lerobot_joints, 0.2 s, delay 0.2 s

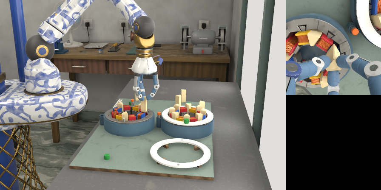R joints -23 40 -62 107 41 59 16, 465 -166 134, -1 0 -100, 30 -95 0, 11, tips 0 -13 146, 12 7 146, -12 7 146. Torso joints 524. Base. Camera 421 -1359 528, 3 95 -31, 100 -4 -1
{"j1.pos": -23.2, "j2.pos": 40.3, "j3.pos": -61.6, "j4.pos": 107.2, "j5.pos": 41.5, "j6.pos": 59.0, "j7.pos": 16.2, "grip.pos": 8, "thumb_x.pos": 0.0, "thumb_y.pos": -13.3, "thumb_z.pos": 146.3, "index_x.pos": 11.8, "index_y.pos": 6.7, "index_z.pos": 146.1, "middle_x.pos": -11.7, "middle_y.pos": 6.9, "middle_z.pos": 146.0, "t1.pos": 524.5, "forward.pos": 0.0, "left.pos": 0.0, "turn_left.pos": 0.0}

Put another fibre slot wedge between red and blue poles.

{"j1.pos": -22.4, "j2.pos": 41.1, "j3.pos": -60.4, "j4.pos": 107.8, "j5.pos": 42.5, "j6.pos": 57.6, "j7.pos": 15.4, "grip.pos": 0, "thumb_x.pos": 0.0, "thumb_y.pos": -3.5, "thumb_z.pos": 141.6, "index_x.pos": -0.9, "index_y.pos": -1.2, "index_z.pos": 138.4, "middle_x.pos": 0.4, "middle_y.pos": -0.9, "middle_z.pos": 139.1, "t1.pos": 524.5, "forward.pos": 0.1, "left.pos": 0.0, "turn_left.pos": 0.0}
